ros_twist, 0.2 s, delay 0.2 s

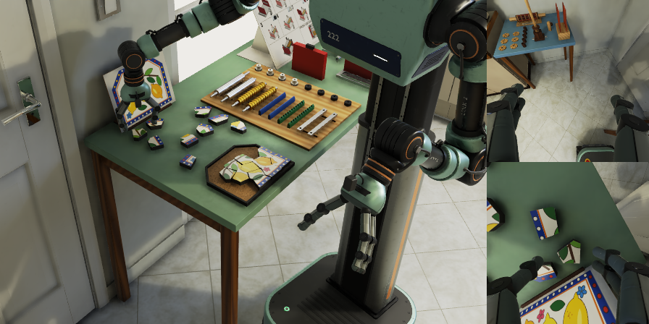R 340 -627 58, 0 0 -100, 91 -42 0, 74, tips 0 -46 145, 12 45 147, -12 45 147. L 471 248 299, 71 1 -70, -6 -100 -8, 126, tips 0 75 145, 12 -74 147, -12 -74 147. Base. Camera 1134 708 1130, -53 -57 -63, -74 67 2

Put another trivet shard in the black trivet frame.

right_twist: {linear: {x: -0.002, y: -0.003, z: -0.001}, angular: {x: 0.00, y: 0.00, z: 0.00}}
right_gripper: {position: 0.075}
right_thumb: {thumb_x: 0.000, thumb_y: 0.000, thumb_z: 0.000}
right_index: {index_x: 0.000, index_y: 0.000, index_z: 0.000}
right_middle: {middle_x: 0.000, middle_y: 0.000, middle_z: 0.000}
left_twist: {linear: {x: 0.000, y: 0.000, z: 0.000}, angular: {x: 0.00, y: 0.00, z: 0.00}}
left_gripper: {position: 0.126}
left_thumb: {thumb_x: 0.000, thumb_y: 0.000, thumb_z: 0.000}
left_index: {index_x: 0.000, index_y: 0.000, index_z: 0.000}
left_middle: {middle_x: 0.000, middle_y: 0.000, middle_z: 0.000}
cmd_vel: {linear: {x: 0.000, y: 0.000}, angular: {z: 0.00}}
